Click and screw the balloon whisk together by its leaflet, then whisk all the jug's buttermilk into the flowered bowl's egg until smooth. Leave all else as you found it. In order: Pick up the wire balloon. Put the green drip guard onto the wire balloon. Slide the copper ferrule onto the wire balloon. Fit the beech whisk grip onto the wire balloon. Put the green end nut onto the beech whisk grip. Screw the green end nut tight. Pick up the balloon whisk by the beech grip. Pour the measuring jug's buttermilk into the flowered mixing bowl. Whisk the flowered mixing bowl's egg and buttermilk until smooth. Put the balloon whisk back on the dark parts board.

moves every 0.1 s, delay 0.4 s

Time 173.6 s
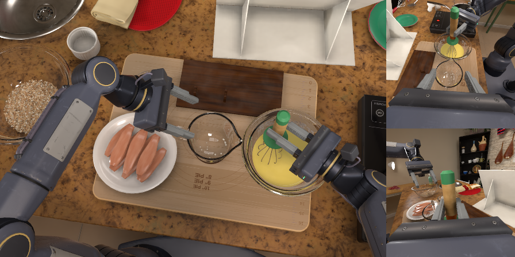C570 R548693316425506566566500575026e578644216 L498690324574567491488500401071e425643258

R504496450
R553498506
R532502539
R460503534
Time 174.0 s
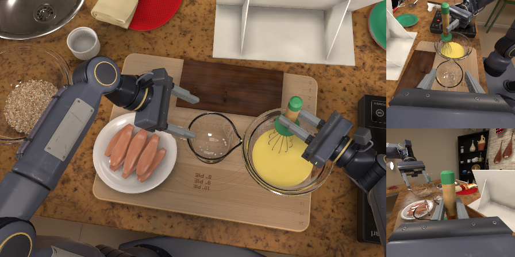C570 R545694324424507565565500576026e579644217 L499691326574567491488499401071e425643258

R452499493
R511498446
R542498468
R523500535
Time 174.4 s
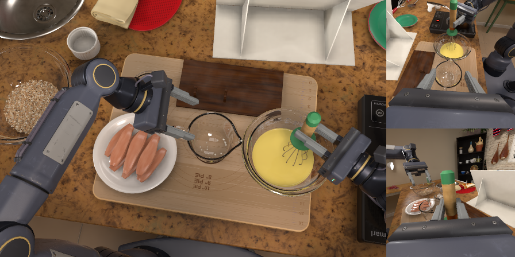C570 R547694326424506565565500576026e579643226 L499691325574567491488500401071e425643258

R491501558
R460500498
R467498452
R528497469
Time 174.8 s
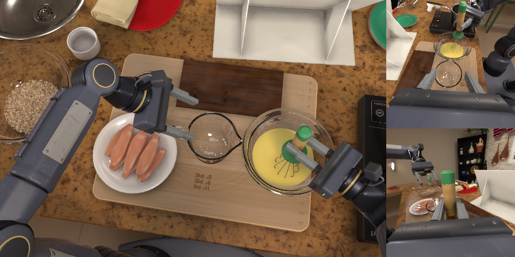C570 R554693321424506565565500576026e579643224 L499690324574567491488500401071e425643258

R553500512
R498503541
R451500527
R477498466
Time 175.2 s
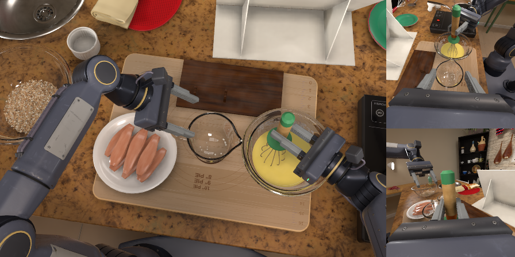C570 R544693315425506565565500576026e579644216 L498690324574567491488500401071e425643258

R520498442
R533498494
R528500555
R489502542
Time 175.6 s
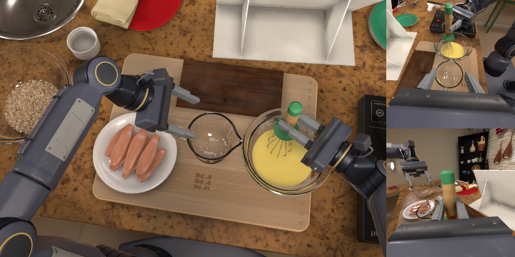C570 R545694321424507565565500576026e579644219 L498691325574567491488500401071e425643258

R443500485
R474496457
R546498466
R544501510
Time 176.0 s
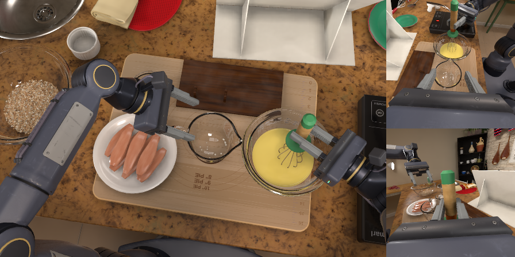C570 R552694328424507564564500577026e579643229 L499691326574567491488499401071e425643258

R482502553
R458500527
R479499456
R509497439
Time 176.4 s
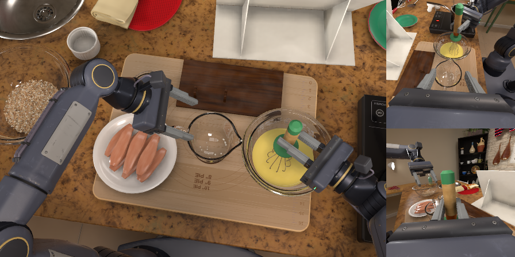C570 R556693316425506566566500575026e579643221 L499690324574567491488500401071e425643258

R536498497
R538500549
R483502536
R441500494
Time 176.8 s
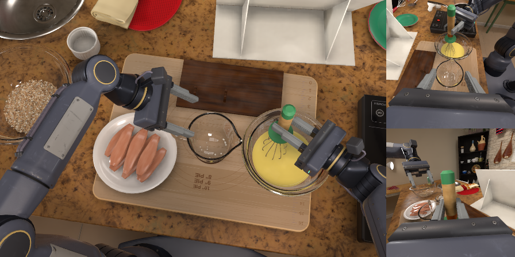C570 R545694316425506566566500575026e579645212 L498691325574567491488500401071e425643258

R489497461
R548498463
R531500518
R486501558
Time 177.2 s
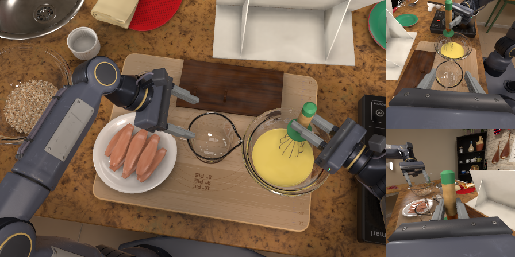C570 R543694324424506565565500576026e579643223 L499691325574567491488500401071e425643258

R465501515
R469498448
R508496454
R555498512
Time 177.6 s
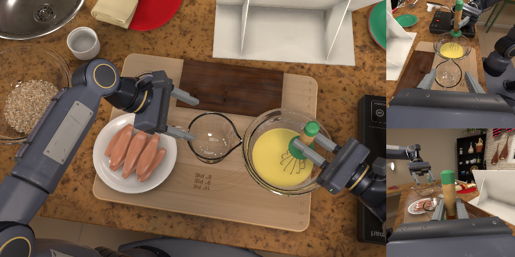C570 R550694327424507564565500576026e579643229 L499691325574567491488500401071e425643258

R527502541
R453503531
R456499488
R519499445
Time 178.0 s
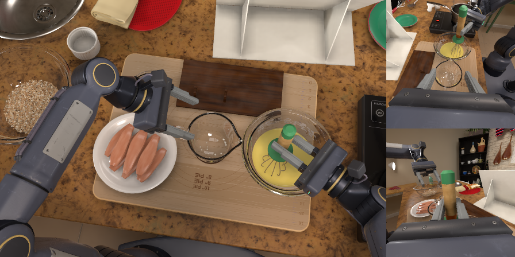C570 R550693315425506566566499575026e579643220 L498690323574567491488500401071e425643258

R542498473
R521499542
R488502555
R456501493
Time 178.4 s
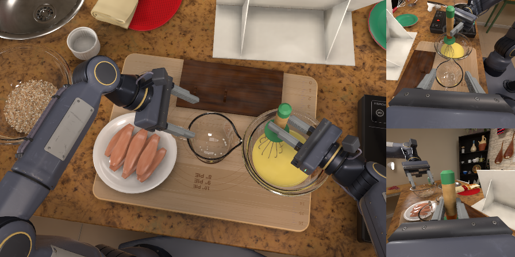C570 R548694315425506566566500575026e579644214 L498691324574567491488500401071e425643258

R469498452
R527497472
R560500506
R539503512
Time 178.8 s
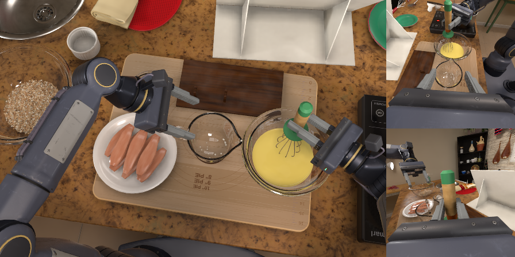C570 R549694328424507565565500576026e579643223 L499691326574567491488499401071e425643258

hold
hold
hold
hold
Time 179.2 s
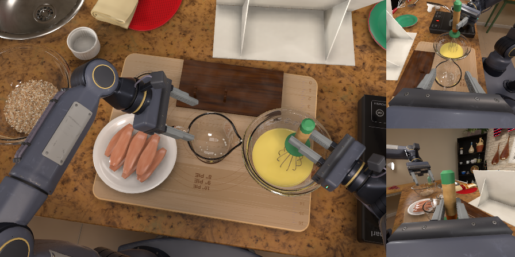C570 R559694319424506565565500576026e579643223 L499691325574567491488500401071e425643258

R494492503499500499500
R486484505499499497500
R477475508498499495500
R472469512497499493500
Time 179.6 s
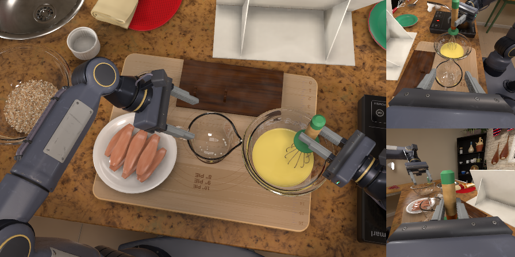C570 R558694319424506565565500576026e579643223 L499691324574567491488500401071e425643258

R471466516496497490500
R472467520494496488500
R477475523493497486500
R482483524493496485500
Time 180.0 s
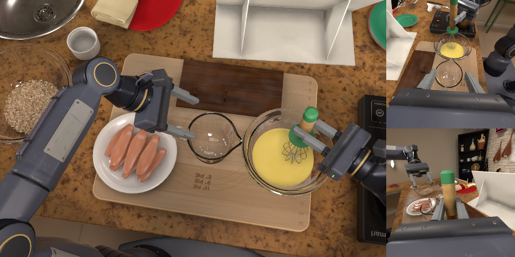C570 R550684323424514563564498577026e579644216 L499691324574567491488500401071e425643258

R486494524493496484500
R490504523492496484500
R492511521492496484500
R494515520493495484500
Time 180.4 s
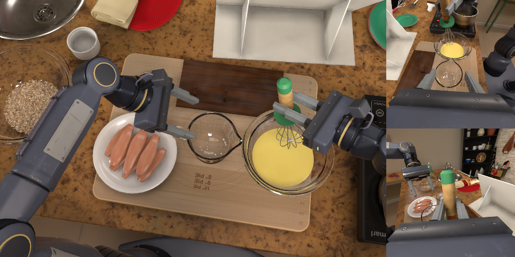C570 R540674332425533557559494581026e579643223 L499691325574567491488500401071e425643258

R495517519493495484500
R497519518493496484500
R498520518493496484500
R499521517492496484500
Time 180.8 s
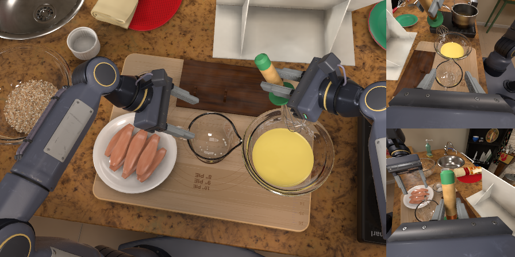C570 R536677343433558547551491585026e575642239 L499691325574567491488500401071e425643258

R501522516492496484500
R502522515493495483500
R503524514493495483500
R504527513492496484500
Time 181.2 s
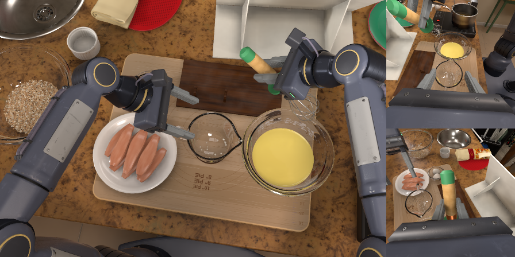C570 R535686351447577534542489590026e569644255 L499691325574567491488500401071e425643258

R504532511492496484500
R505538510493495484500
R504543507493496485500
R503548506493496485500
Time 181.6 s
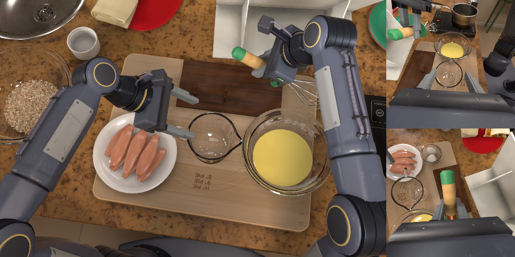C570 R536699359469593519532491594026e560649270 L499691325574567491488500401071e425643258

R502550504494496486500
R502549503494496487500
R503542501495497489500
R502534501497498492500
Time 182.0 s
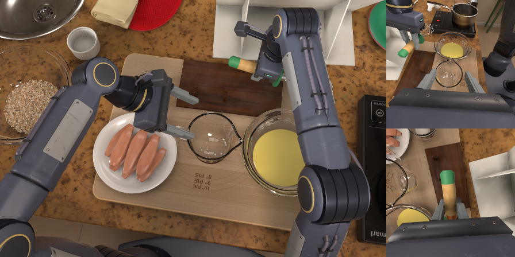C570 R538715363488599508525495597026e551656281 L499691325574567491488500401071e425643258

R501523500
R501513499500500499500
R501505498
hold
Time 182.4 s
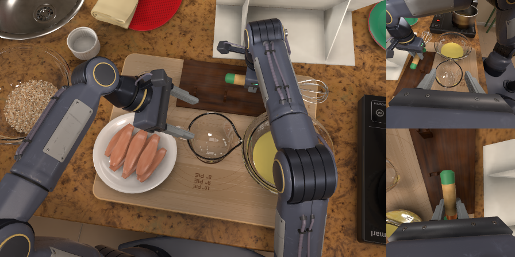C570 R539736365506600499519500598026e545663289 L498691325574567491488500401071e425643258

hold
hold
hold
R501500499500500500514
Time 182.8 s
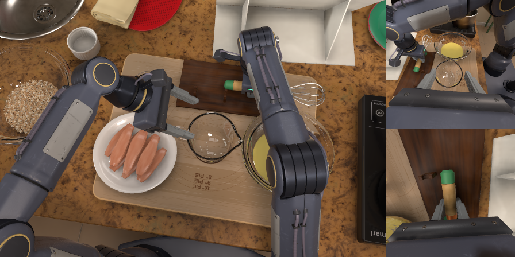C570 R539741365508600499519500598026e544664290 L498691324574567491488500401071e425643258

hold
hold
hold
hold
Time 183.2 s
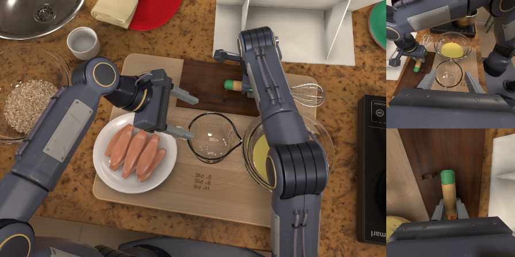C570 R539741365508600498519500598026e544664290 L498691325574567491488500401071e425643258

hold
R500498499
R499489499500500502500
R499479499501501505500
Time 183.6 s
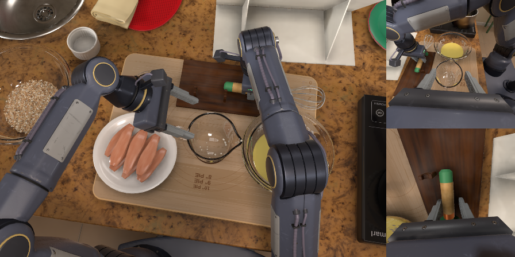C570 R539741365508600498519500598040e544664290 L498691325574567491488500401071e425643258

R503467497503503509503
R507460494504505512507
R516463490505507514500
R524468487505509515512
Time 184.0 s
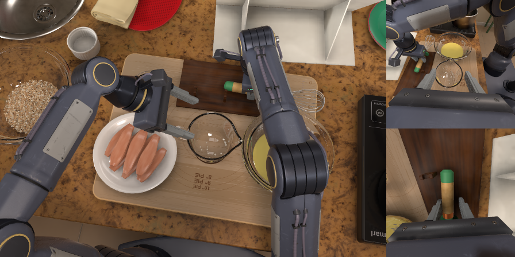C570 R539738365506600499519500598040e545663289 L498691325574567491488500401071e425643258

R528474485506509514500
R530475484506510514506
R530476484506510514500
R531476484506510514505
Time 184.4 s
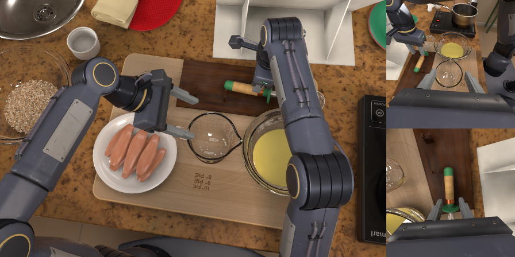C570 R544723362488599506528498596047e557655279 L498691324574567491488500401071e425643258

R530476484506509513500
R531476484506509513505
R530476485506509513500
R526479486506508512500
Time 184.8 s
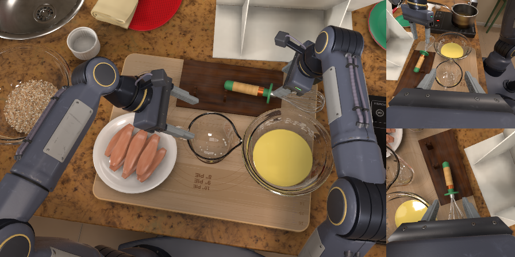C570 R556712355469593518543497590063e569649265 L499691324574567491488500401071e425643258

R520484489504507509500
R513489493503504506500
R505494496501502503500
R501498498500501501503
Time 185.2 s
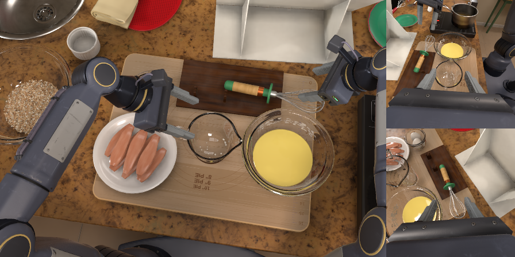C570 R571701348454582533557499582068e577646254 L499691324574567491488500401071e425643258

hold
hold
hold
hold
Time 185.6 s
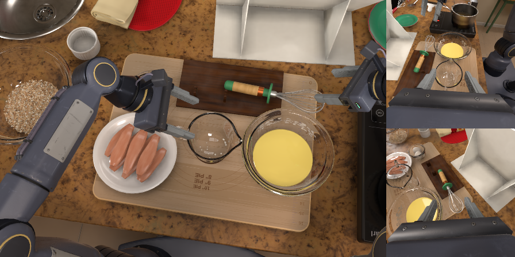C570 R575698347450578537560500580068e578646251 L499691325574567491488500401071e425643258

hold
hold
hold
hold
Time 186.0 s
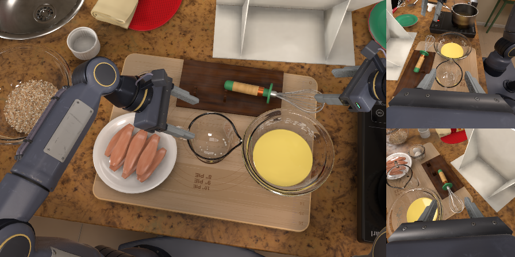C570 R575698347450578537560500580068e578646251 L499691325574567491488500401071e425643258

hold
hold
hold
R500499498
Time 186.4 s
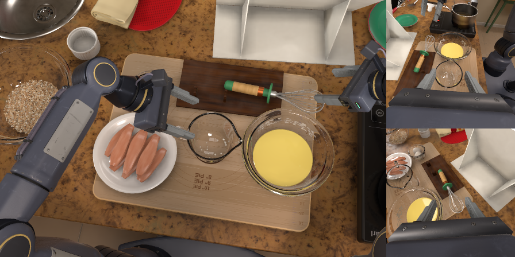C570 R575698347450579537560500580071e578646251 L499691325574567491488500401071e425643258

hold
hold
R499499499
hold
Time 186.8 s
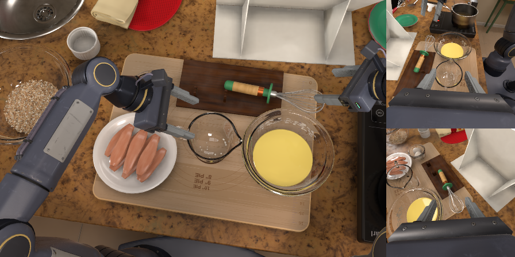C570 R575698347450578537560500580071e578646251 L499691325574567491488500401071e425643258

hold
hold
hold
hold
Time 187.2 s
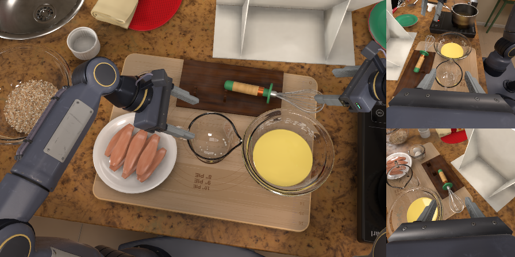C570 R575698346450579537560500580071e578646251 L499691325574567491488500401071e425643258

hold
hold
hold
hold
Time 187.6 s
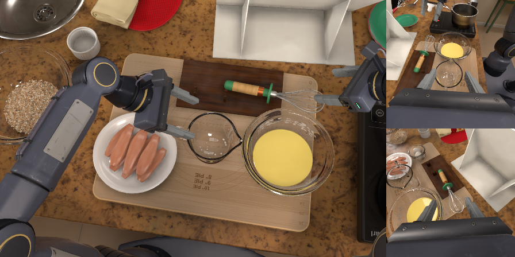C570 R574698346450579537560500580071e578646251 L499691325574567491488500401071e425643258

hold
hold
hold
hold
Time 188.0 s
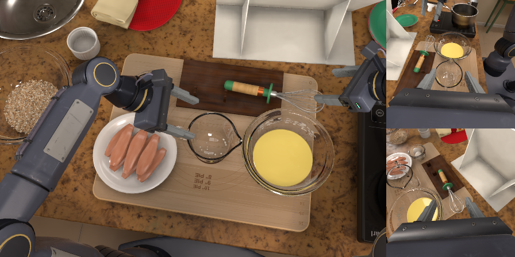C570 R574698346450579537560500580071e578646251 L499691325574567491488500401071e425643258

hold
hold
hold
hold
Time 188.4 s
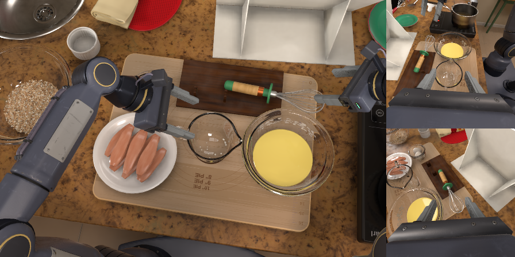C570 R574698346450579537560500580071e578646251 L499691325574567491488500401071e425643258

done
